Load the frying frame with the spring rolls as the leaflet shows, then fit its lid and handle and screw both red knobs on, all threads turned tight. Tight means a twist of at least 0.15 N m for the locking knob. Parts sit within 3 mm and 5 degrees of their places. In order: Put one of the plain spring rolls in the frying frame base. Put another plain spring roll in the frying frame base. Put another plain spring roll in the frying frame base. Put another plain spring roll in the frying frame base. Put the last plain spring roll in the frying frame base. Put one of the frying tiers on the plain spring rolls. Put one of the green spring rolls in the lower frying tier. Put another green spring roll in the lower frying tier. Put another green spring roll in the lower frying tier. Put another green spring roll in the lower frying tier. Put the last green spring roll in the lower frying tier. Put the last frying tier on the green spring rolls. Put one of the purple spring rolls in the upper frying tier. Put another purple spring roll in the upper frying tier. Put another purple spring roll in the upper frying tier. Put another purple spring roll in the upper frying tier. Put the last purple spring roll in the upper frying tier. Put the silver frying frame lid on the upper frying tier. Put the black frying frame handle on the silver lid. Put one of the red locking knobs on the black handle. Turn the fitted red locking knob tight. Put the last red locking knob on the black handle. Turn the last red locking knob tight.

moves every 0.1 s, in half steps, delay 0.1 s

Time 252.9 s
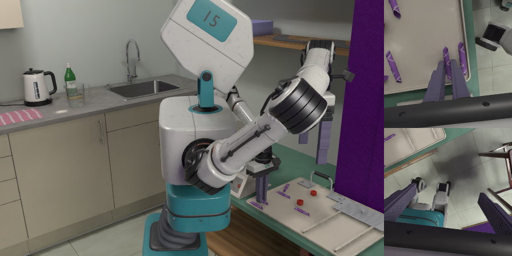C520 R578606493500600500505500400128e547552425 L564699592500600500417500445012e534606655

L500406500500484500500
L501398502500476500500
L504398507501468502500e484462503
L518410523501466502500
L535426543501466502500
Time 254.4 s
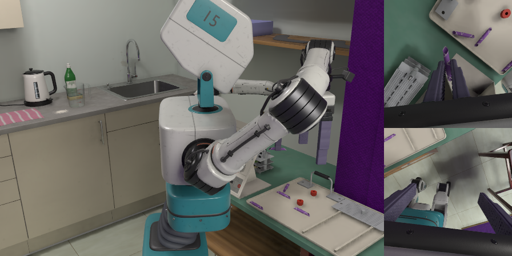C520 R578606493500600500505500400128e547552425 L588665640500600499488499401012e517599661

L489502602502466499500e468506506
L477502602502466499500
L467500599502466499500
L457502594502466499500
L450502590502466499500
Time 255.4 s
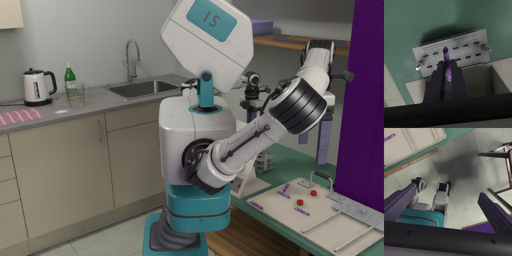C520 R578606493500600500505500400128e547552425 L566666691501600499551499414012e497605663

L466530536502486499500
L484528516
L497516505
L500504500501500502500
hold
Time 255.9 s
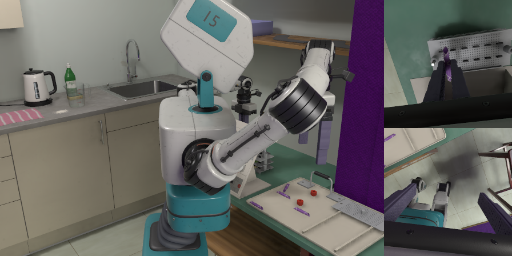C520 R578606493500600500505500400128e547552425 L559672698501600500558500419012e492607663

L500500500
hold
hold
L502516499
L502534499
L502548499
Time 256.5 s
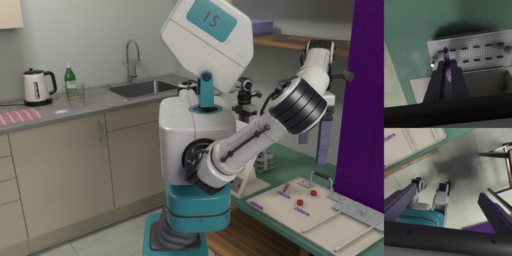C520 R578606493500600500505500400128e547552426 L559675698500600500558500419012e493607663

L500552500
L500544500
L500530500
L500518500
L500510500500500500506
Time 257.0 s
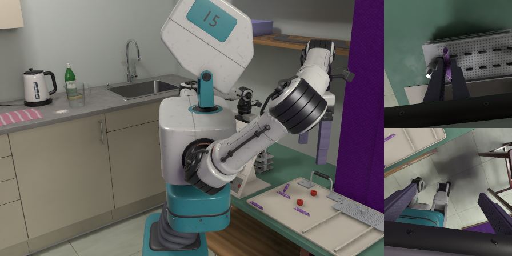C520 R578606493500600500505500400128e547552426 L560686698500600500558500419012e494607663

hold
hold
hold
hold
hold
L500478500
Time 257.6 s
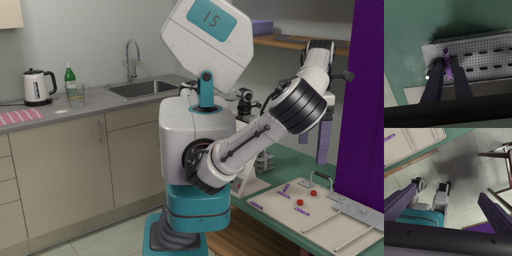C520 R578606493500600500505500400128e547552426 L560687698500600500558500419018e494606663

L501454497
L511436488500506500500
L524432475500512500500
L544450454500520500500
L561474436500528500500
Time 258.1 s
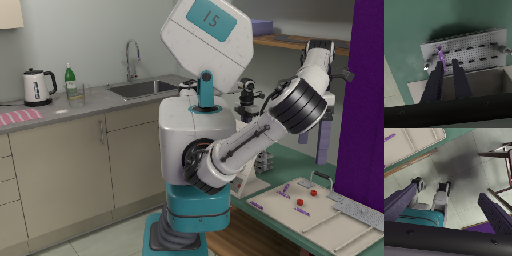C520 R578606493500600500505500400128e547552426 L564673694501600500553500415018e494606663

L569494427500532500500
L567506423498532501500
Re500500500 L566510419498532501500e554484497
L563510416500532500500
L559506416500532500500
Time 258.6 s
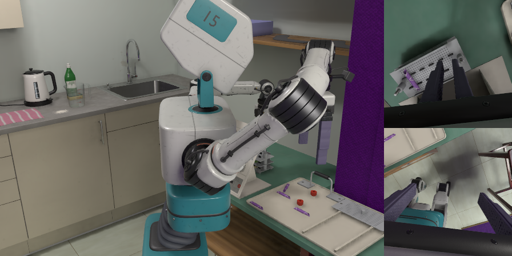C520 R578606493500600500505500400128e547552426 L580672675500600500528500404018e506603663

L551510412500532500500
L550508410499532498500
L545510407499532498500
L538510405498532501500e551486483
L533508403498532501500e551484481
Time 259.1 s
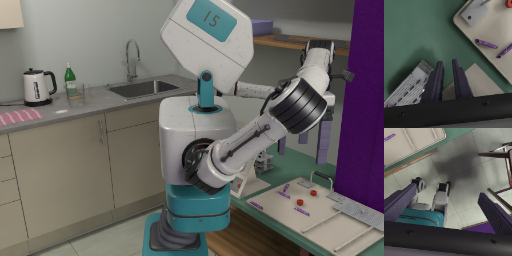C520 R578606493500600500505500400128e547552426 L595675650500600501497501400018e521600660

L528508400499532498500
L521510398499532498500
L517510398500532500500
L513510397498532501500
L506510397498532501500e549490469
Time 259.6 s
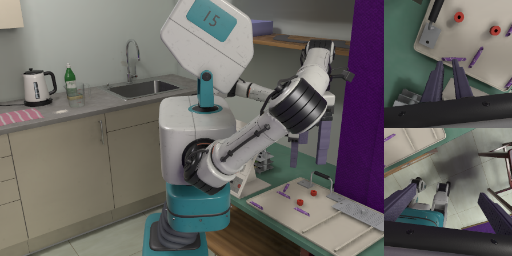C520 R578606493500600500505500400128e547552426 L603678620500600501463501407018e535597654

L501508399500532500500
L496506398499532498500
L492510397497532499500
L488514399498532501500
L485520402500530500500
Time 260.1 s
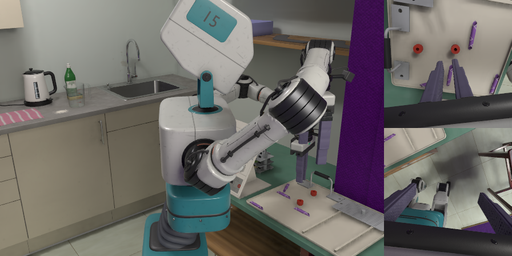C520 R578606493500600500506500400128e547552426 L602680591501600500436501423018e549596645

L485534416500526500500
L490548436498522501500
L495546464498514501500e522516476
L500534487
L499518498
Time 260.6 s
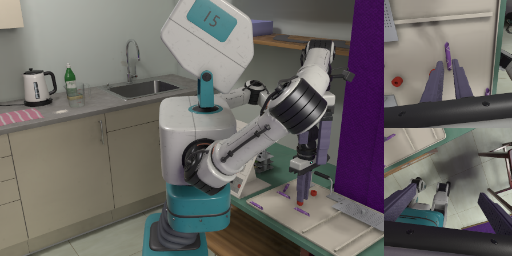C520 R578606493500600500506500400128e547552426 L599690574500600501422500437018e560600634

hold
hold
hold
hold
L502518499500504500500
L502538499500506500500
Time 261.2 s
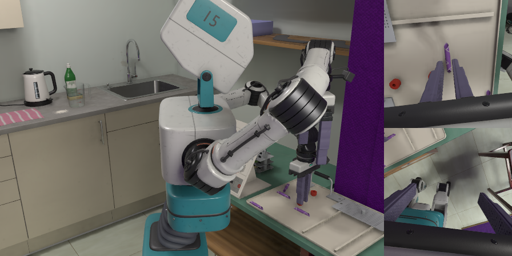C520 R578606493500600500505500400128e547552426 L599692574500600500423500437018e560601634

L500546500500506500500
L500540500
L500526500
L500512500
L500506500
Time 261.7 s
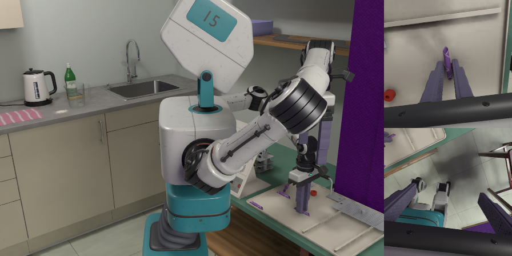C520 R578606493500600500505500400128e547552425 L599702574500600500420500440018e562606632

hold
hold
L500500500500500500496
hold
hold
hold
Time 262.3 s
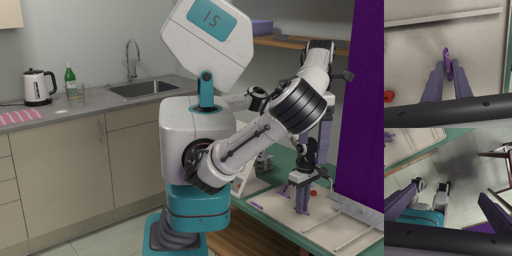C520 R578606493500600500505500400128e547552425 L599703574500600500420500440018e562606632

hold
hold
hold
L500498500500500500497
hold
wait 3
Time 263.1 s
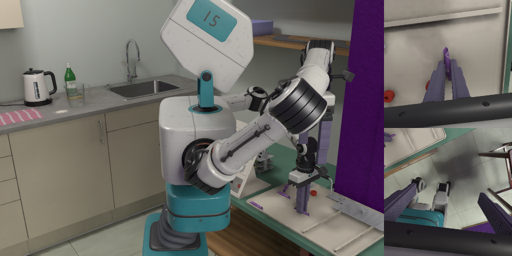C520 R578606493500600500505500400128e547552426 L599702574500600500420500440012e562606632

hold
hold
L500478500
L499454503500498500500
L499430515500490500500
L498418532500480500500e474458530
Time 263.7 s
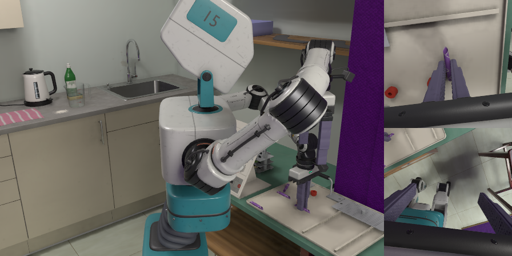C520 R578606493500600500505500400128e547552426 L599697574500600500421500439012e561604633

L498432559500470500500e459464543
L498456585500460500500e446480553
L494474599501456502500e438490556
L493480601501456502500
L491482602500458500500
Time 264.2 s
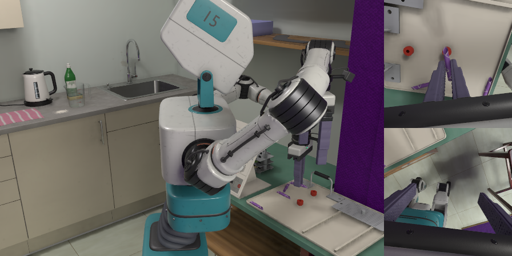C520 R578606493500600500505500400128e547552425 L598682592501600500443500418012e548596645

L489482601500458500500
L487482601500456500500
L484482600501456502500
L480482599503458501500
L478480600502458499500
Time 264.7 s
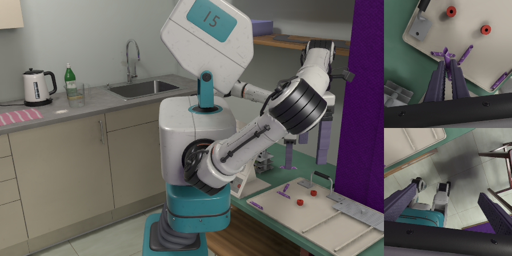C520 R578606493500600500505500400128e547552425 L595677620500600499481499402012e530598657

L474482599500456500500
L472482600501456502500
L471482598503458501500
L468482597502458499500
L464482596500456500500
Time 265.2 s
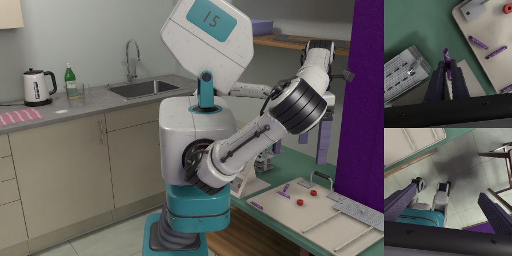C520 R578606493500600500505500400128e547552425 L587671648501600500523499403012e513601662

L461484593501458502500
L464496583503466501500
L471508571502472499500
L480520547501484502500
L492524521501494502500
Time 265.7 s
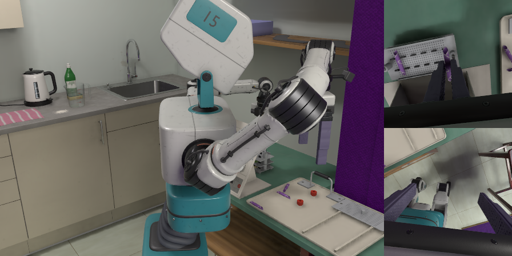C520 R578606493500600500505500400128e547552426 L578669670501600500554499416012e502604663

L499516504
L500504500502500499500
hold
hold
hold
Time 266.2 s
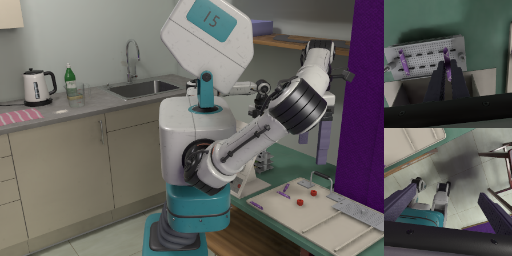C520 R578606493500600500505500400128e547552426 L576672674500600500558500419012e502604663

L499516498
L499534498
L500548500
L500554500
L500544500
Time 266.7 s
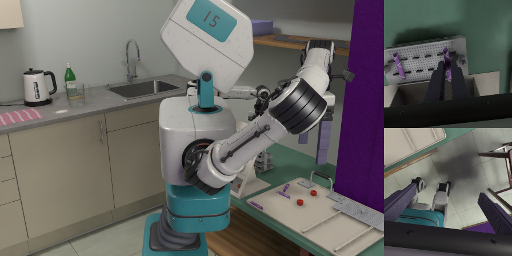C520 R578606493500600500505500400128e547552426 L576680674500600500558500419012e502605663

L500530500
L500518500
L500510500500500500507
hold
hold
